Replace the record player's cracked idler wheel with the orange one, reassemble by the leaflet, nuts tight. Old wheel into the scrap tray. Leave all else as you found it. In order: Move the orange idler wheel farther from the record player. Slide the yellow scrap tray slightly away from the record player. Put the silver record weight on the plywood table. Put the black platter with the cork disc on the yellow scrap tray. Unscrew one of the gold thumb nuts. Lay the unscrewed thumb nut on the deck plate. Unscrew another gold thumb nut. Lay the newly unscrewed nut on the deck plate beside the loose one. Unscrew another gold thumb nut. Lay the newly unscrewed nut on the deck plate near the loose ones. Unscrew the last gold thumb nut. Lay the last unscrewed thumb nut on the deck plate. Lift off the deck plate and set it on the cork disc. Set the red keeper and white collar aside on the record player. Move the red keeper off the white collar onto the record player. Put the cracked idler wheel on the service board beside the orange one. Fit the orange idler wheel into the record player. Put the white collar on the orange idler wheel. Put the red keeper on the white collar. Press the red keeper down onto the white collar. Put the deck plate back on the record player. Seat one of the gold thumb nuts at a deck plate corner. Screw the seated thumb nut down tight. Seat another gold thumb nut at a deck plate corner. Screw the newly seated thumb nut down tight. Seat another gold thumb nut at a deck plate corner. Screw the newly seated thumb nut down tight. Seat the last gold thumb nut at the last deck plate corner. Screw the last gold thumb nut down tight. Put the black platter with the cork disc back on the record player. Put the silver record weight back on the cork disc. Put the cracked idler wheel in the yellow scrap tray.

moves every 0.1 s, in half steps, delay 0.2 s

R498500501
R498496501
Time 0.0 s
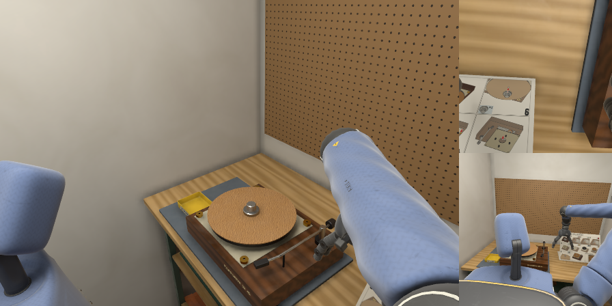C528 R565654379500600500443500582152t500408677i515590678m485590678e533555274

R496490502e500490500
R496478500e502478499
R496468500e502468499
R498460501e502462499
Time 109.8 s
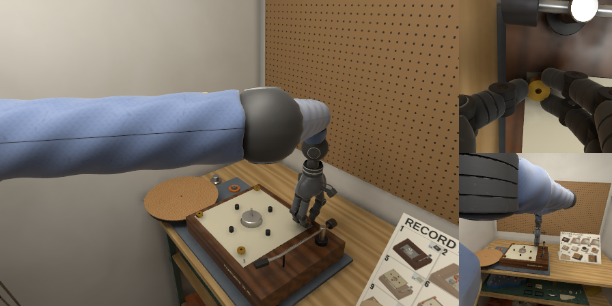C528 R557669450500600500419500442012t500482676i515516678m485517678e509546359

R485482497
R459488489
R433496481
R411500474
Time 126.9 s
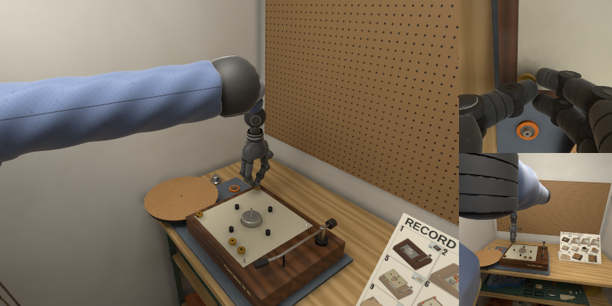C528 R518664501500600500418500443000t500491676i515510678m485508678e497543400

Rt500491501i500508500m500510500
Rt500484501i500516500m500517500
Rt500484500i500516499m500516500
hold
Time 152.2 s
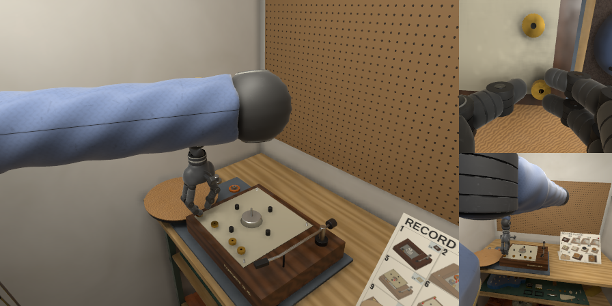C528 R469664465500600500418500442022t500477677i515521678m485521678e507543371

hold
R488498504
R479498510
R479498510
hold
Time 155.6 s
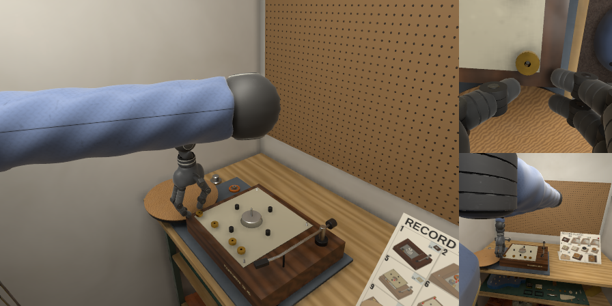C528 R461670472500600500418500443031t500473677i515526678m485526678e504547381

R523500416e520496417
R467504449
R427502518
R426498570
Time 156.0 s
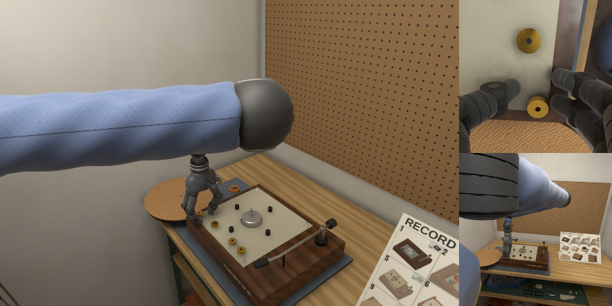C528 R469669460499600500418500443031t500473677i515526678m485527678e507546368

R470500579
R527508552e490498537
R569500484
R567498429500502500500
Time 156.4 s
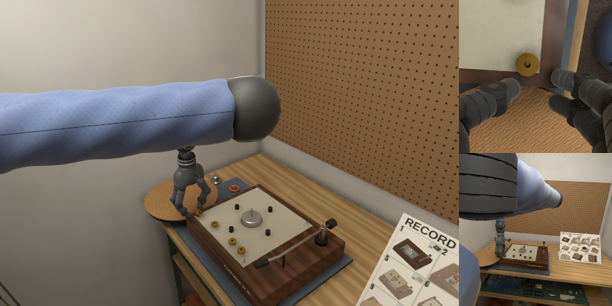C528 R461669472500600500418500443031t500473677i515526678m485526678e504548380

R523504448501512498500
R474510499501522498500
R463512523499526497500m500495499
R482508512498524499500
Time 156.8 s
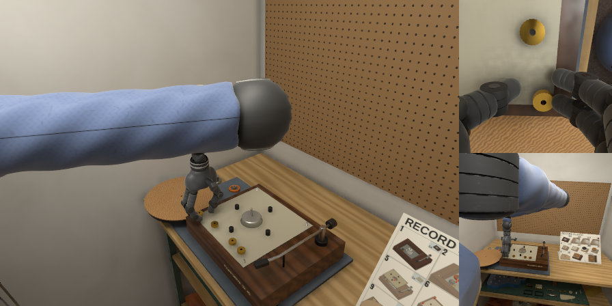C528 R469669465499600500415500447032t500473677i515526678m485529679e507546371

R498502499500516500500m500499500
hold
R497500498
hold
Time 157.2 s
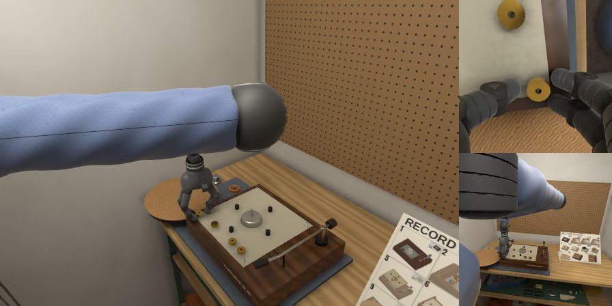C528 R466671467500600500408500461030t500473677i515526678m485525678e506549374

hold
hold
Rt500505500i500494500m500495500
hold
Rt500505500m500495500
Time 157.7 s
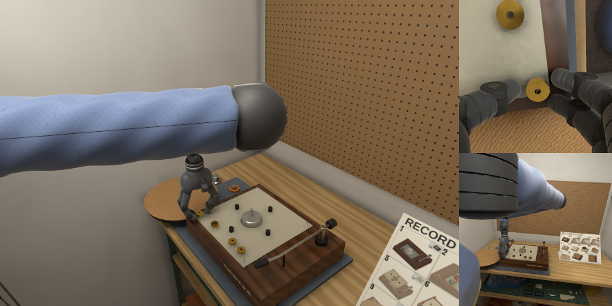C528 R466671467500600500408500460030t500473677i515526678m485525678e506549374

Rt500505500i500494500m500495500
Rt500505500i500494500m500495500
Rt500502500i500494500m500495500
Ri500499500m500499500
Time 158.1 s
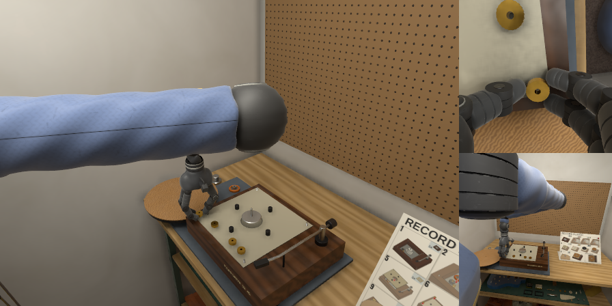C528 R466671467500600500408500460019t500479677i515520678m485520678e506549374

R497500501t500506498i500496498m500496498
Rt500512495i500493496m500492496
Rt500515494i500490496m500489496
hold
Rm500489496
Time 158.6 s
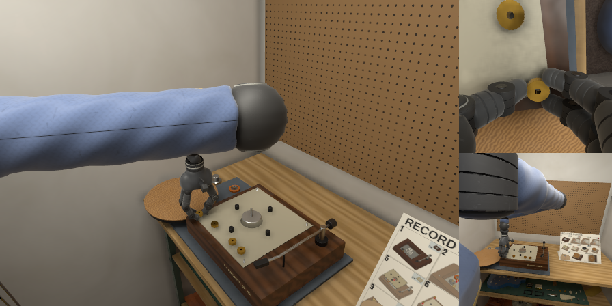C528 R466671467500600500408500460014t500481677i515516678m485518678e506549374

hold
hold
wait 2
R497500501500494500500e499490504
R497500501500484500500e499490504
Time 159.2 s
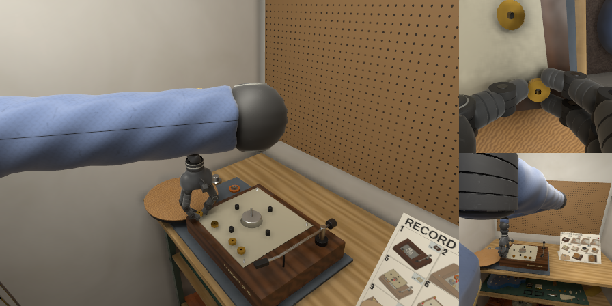C528 R466671467500600500408500460012t500482676i515515678m485517678e506549374

R497498501501476498500
R496498499501474498500
R496498499500478500500
R496494499500486500500
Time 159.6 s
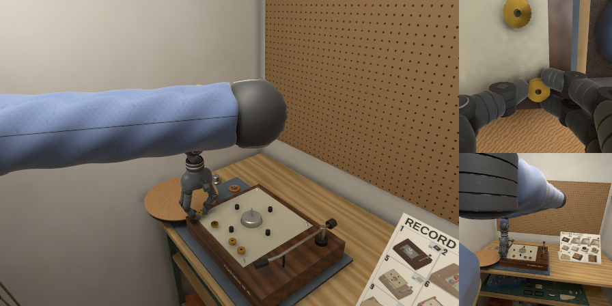C528 R466671467500600500413500451011t500482676i515515678m485517678e506548375

R497490501
R498482499
R497476498500502500500
R496474499
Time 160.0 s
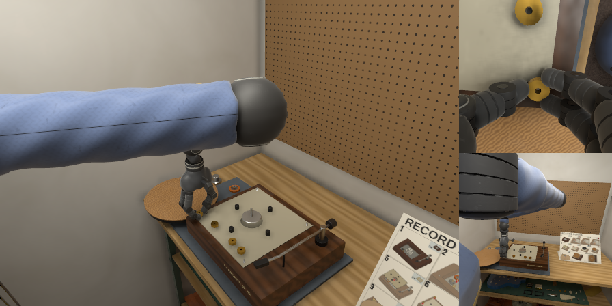C528 R466671467500600500419500442011t500482676i515515678m485516678e506547375

R498480499
R505482496
R518488488
R533498479500502500500
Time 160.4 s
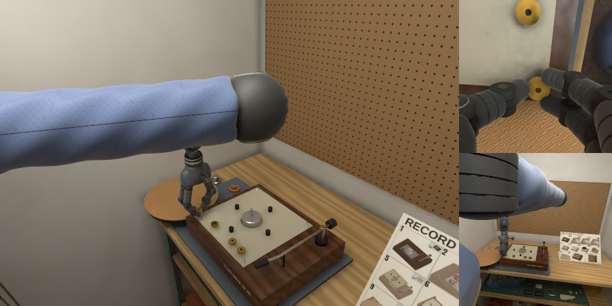C528 R466666467500600500418500442011t500482676i515515678m485516678e506545374

R535510478
R519522486
R506528495
R500530500e498512506
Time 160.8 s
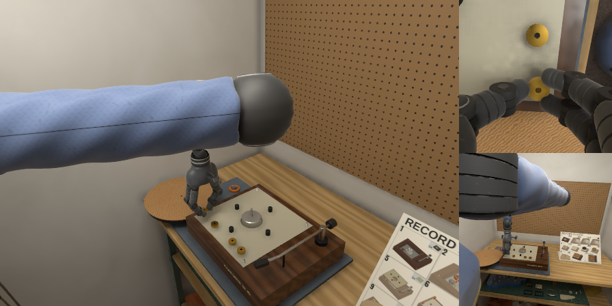C528 R472665463500600500418500443011t500482676i515515678m485516678e507544368

R497522501e498508506
Re499502504
R497502498
hold
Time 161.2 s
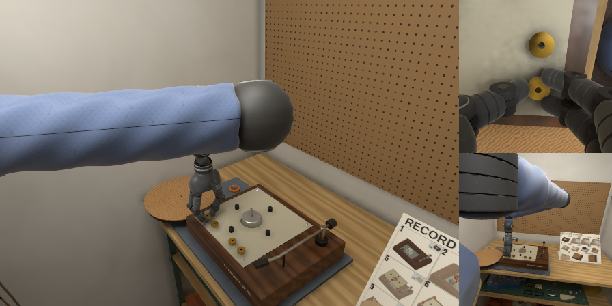C528 R473671463500600500418500443011t500482676i515515678m485516678e507547369

hold
Rt500506498i500495499m500496499
R497500501t500499500i500499500m500499500
Rt500498500i500501500m500501500
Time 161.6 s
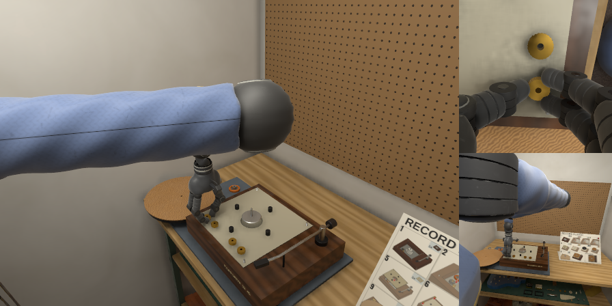C528 R473671463500600500418500443011t500482676i515515678m485516677e507547369

Rt500497500i500503500m500503500
Rt500497500i500504500m500504500
Rt500492500i500510500m500508500
Rt500484500i500518500m500516500
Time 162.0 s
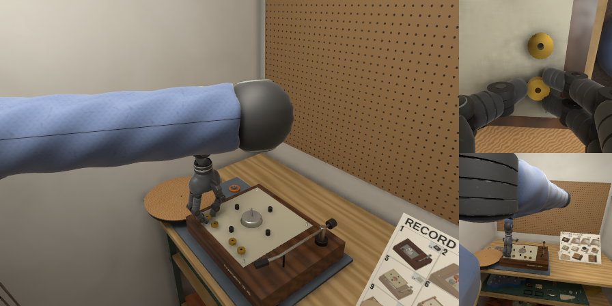C528 R473671463500600500418500443015t500480676i515517678m485518678e507547369

Rt500478500i500524500m500522500
Rt500480500i500522500m500522500
Rt500487500i500517499
Ri500507500
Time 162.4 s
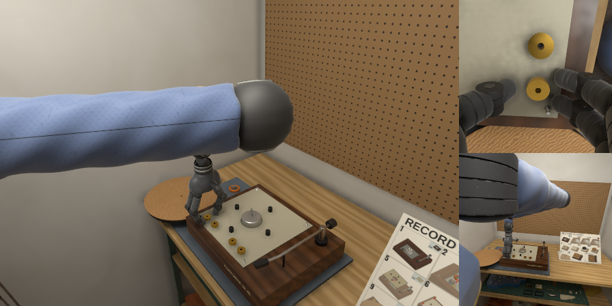C528 R473671463500600500418500443046t500465676i515533678m485533678e507547369

Ri500502500
hold
hold
R498498499
R498496499
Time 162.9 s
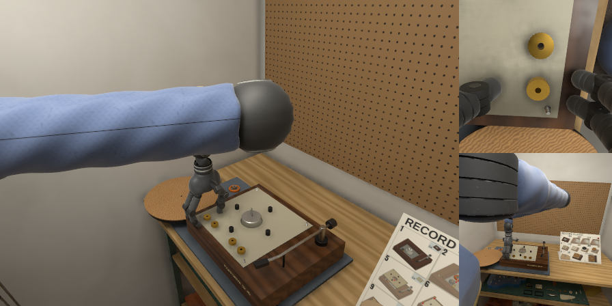C528 R473671463500600500418500443073t500452676i515548678m485547678e507547369

R498484499
R499466497
R505464489
R514476476
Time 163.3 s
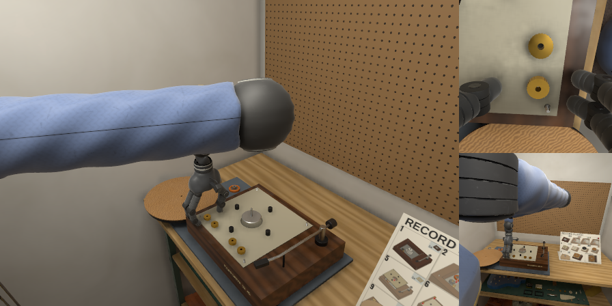C528 R474669463500600500418500443073t500452676i515547678m485547678e507546368

R521490469
R526496465501500498500
R525500464
R525500464
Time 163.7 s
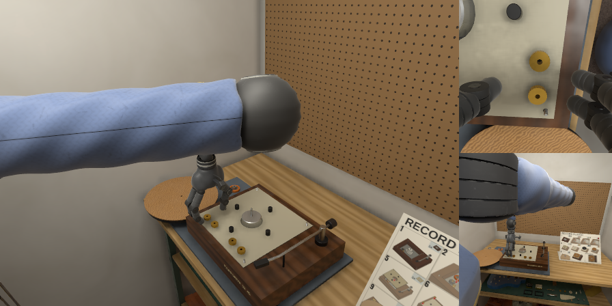C528 R477664457500600501418500443073t500452676i515547678m485547678e509543362

R524500465e504494462
R526500465e504492462
R525502466499500497500
R522506467
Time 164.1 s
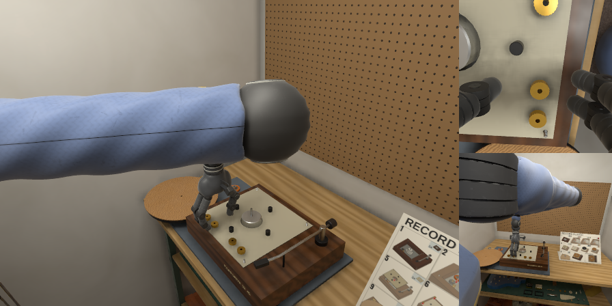C528 R483664450501600501418501443073t500452676i515547678m485547678e510542353

R515508474501502498500
R508512484
R503514492
R499514497
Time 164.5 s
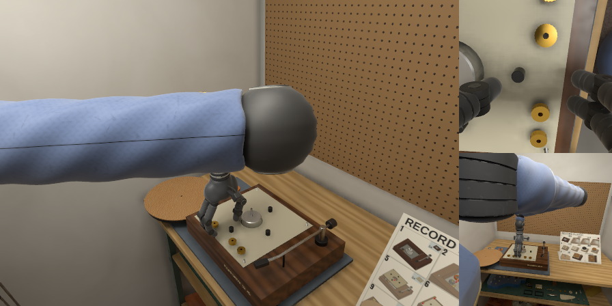C528 R488666444502600502417502444073t500452676i515547678m485547678e510542345

R498514499
R498516499
R497516501
R496516499
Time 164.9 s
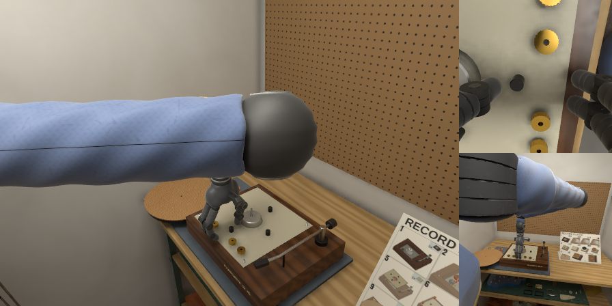C528 R489669443502600501417502444073t500452676i515547678m485547678e510544344

R496512499
hold
hold
R497500501500498500500t500504500i500496500m500496500
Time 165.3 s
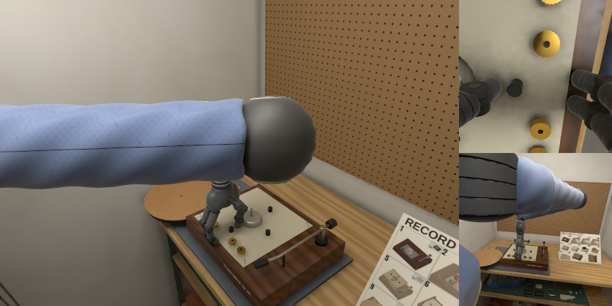C528 R489672443502600501417502444073t500452676i515547678m485547678e510546345

Rt500505500i500495500m500495500
Rt500505500i500495500m500495500
R497500501t500505500i500495500m500495500
Rt500505500i500495500m500495500
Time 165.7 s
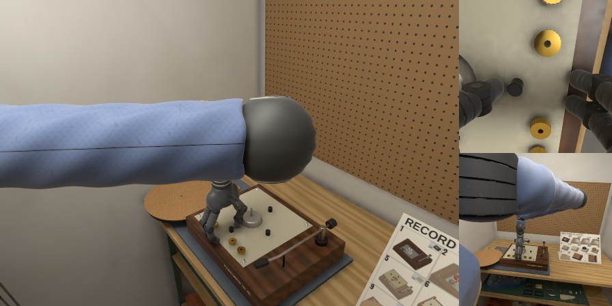C528 R489672443502600501418502443066t500455676i515544678m485544678e510546345

Rt500505500i500495500m500495500
Rt500505500i500495500m500495500
Rt500499500i500495500m500499500
Rt500499500i500495500
R497500501t500508499i500494499m500494499
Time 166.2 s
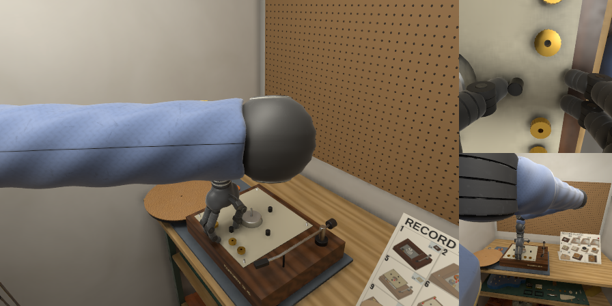C528 R489672443502600501418502443057t500460677i515539678m485539678e510546345

R499492502498500503500t500524494i500483496m500483496
R501482503497500505500t500537487i500472492m500472492
R499476502499500502500t500540484i500468490m500470491
R490478493502500497500t500536485i500477493m500478493
R491472492503500495500t500524490i500485496m500485496
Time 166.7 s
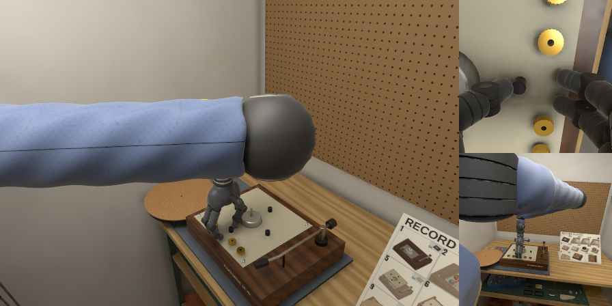C528 R490670444500600500418500443033t500469675i515525675m485525675e510545346

R497476498t500511498i500488497m500488497
R499490502t500482513i500510508m500510508e501488506
Rt500485512i500508507m500508507e501494506
Rt500490509i500505505m500506505
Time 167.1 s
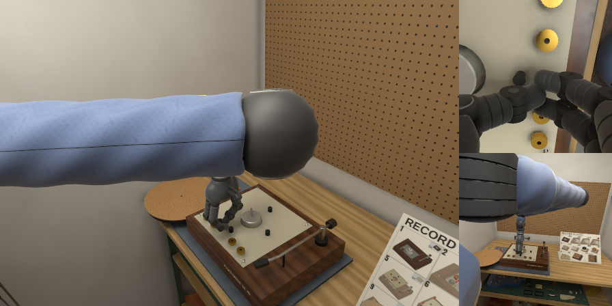C528 R489665443502600502418502443000t500499665i515507671m485507671e510543343

Rt500502503i500499502m500499502
Rt500506500i500496500m500496500
Rt500505500i500495500m500496500
Rt500492500i500505500m500505500
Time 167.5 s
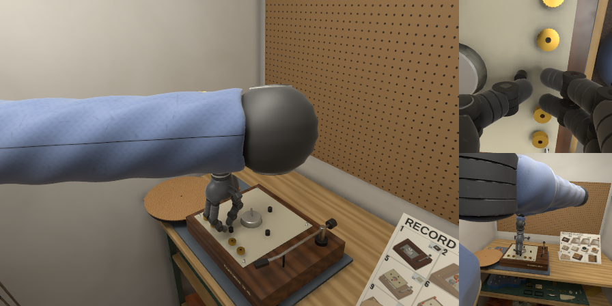C528 R489665443502600502418502443005t500487677i515514678m485514678e510542344

Rt500482500i500515500m500515500
Rt500474500i500524500m500523500
Rt500473500i500527500m500526500
Rt500477500i500524500m500523500
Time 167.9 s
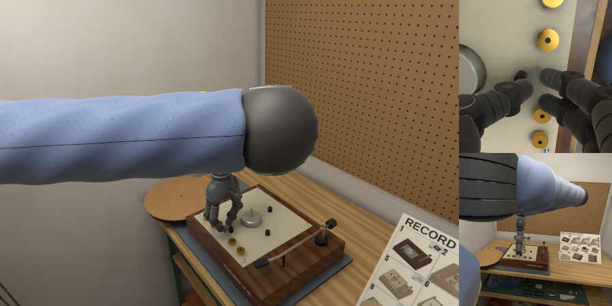C528 R489665443502600501418502443011t500483677i515516678m485517678e510542344

Ri500515500
R496502499
hold
hold
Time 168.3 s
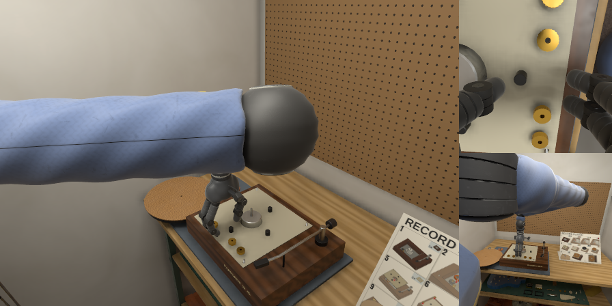C528 R489665443502600501418502443068t500454677i515544678m485544678e510542344

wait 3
R498502499
R497502498
hold
hold
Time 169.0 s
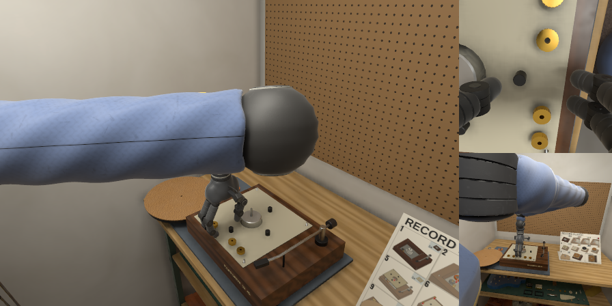C528 R489665443501600502418502443072t500452677i515546678m485547678e510542344

R497500501
hold
R497502501
R497508498
R497514498
R497516501
R497514501
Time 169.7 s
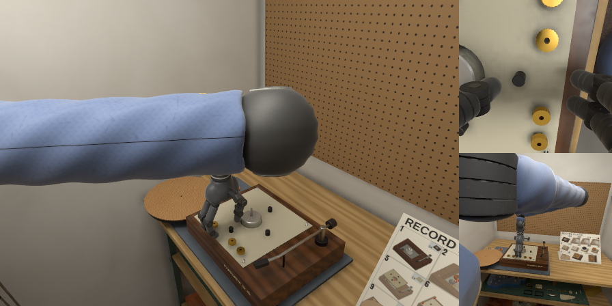C528 R489666443501600502418502443072t500452677i515546678m485547678e510543344

R497514501
R496514499
R496516499
R496514499
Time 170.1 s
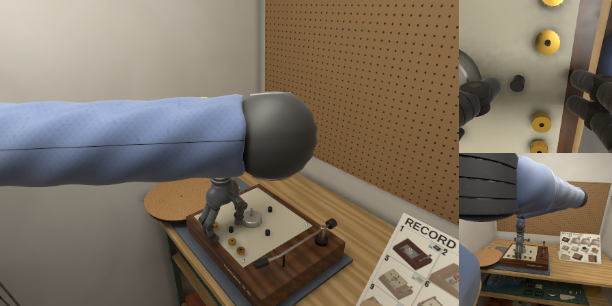C528 R489669443502600501418502443072t500452677i515546678m485547678e510544344

hold
hold
hold
Rt500505500i500495500m500495500
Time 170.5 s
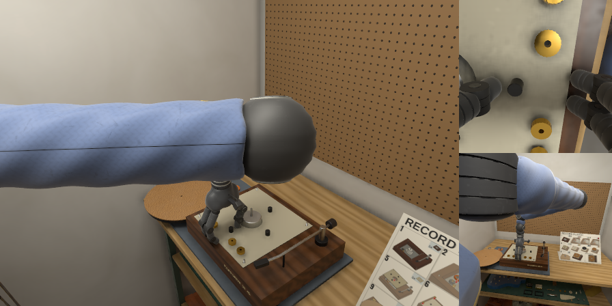C528 R489672443502600502418502443072t500452677i515546678m485547678e510546345

hold
Rt500505500i500495500
Rt500505500i500495500m500495500
Rt500505500i500495500m500495500
Rt500505500i500495500m500495500
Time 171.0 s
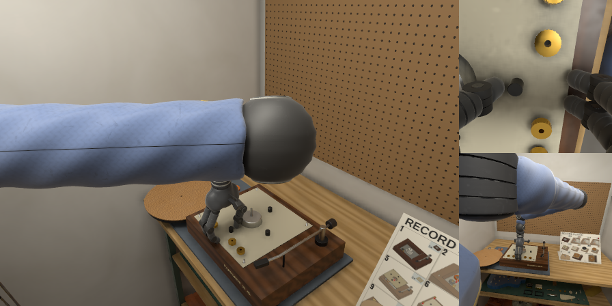C528 R489672443502600502418502443065t500455677i515542678m485542678e510546345

Rt500505500i500495500m500495500
Rt500501500i500495500m500500501
Ri500495500
Rt500511497i500492498m500492498
Rt500527492i500480495m500481495
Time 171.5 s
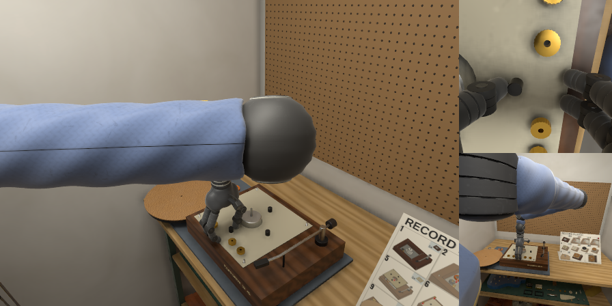C528 R488672443501600501418502443057t500459677i515538679m485538679e510546345

Rt500540485i500469490m500470490
Rt500540485i500468490m500468490
Ri500467490
hold
hold
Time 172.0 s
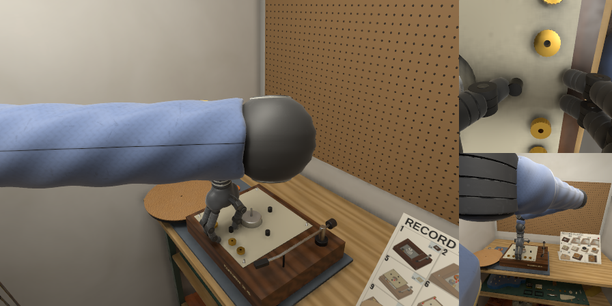C528 R489672443501600501418501443054t500461676i515538678m485538678e510546345

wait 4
R499496502500500500500
R499488502499500502500
R499482502498500503500
R499480502497500505500i500466489m500466489
R497482501499500502500
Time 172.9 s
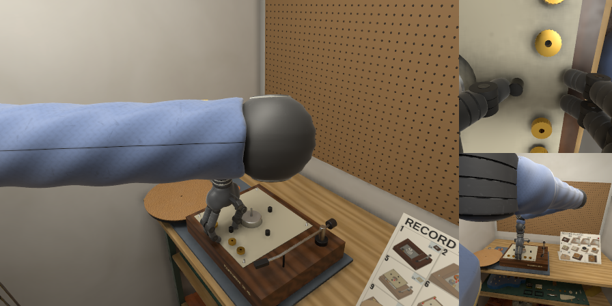C528 R489671443500600500418500443054t500462676i515539679m485539679e510546346

R496486499502500497500
R497488498506500492500
R495488497508500488500
R496488499
